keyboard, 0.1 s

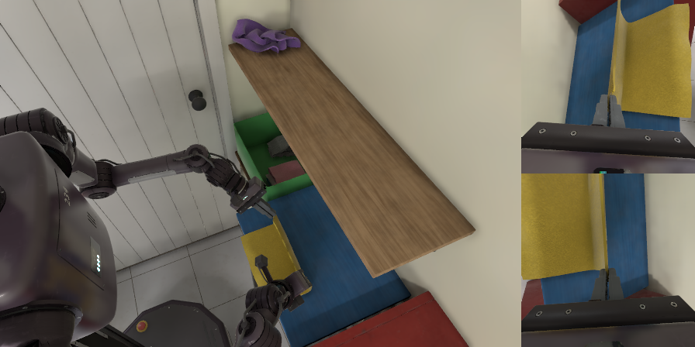R 72 894 312, 47 75 47, 72 -63 30, 3. L -9 891 528, 69 68 -26, -73 62 -29, 3. Base. Camera 1800, -4 79 61, 100 5 0

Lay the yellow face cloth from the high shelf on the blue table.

R> a11 f6 s4 l1 x3 L> a11 f5 s4 l1 x3
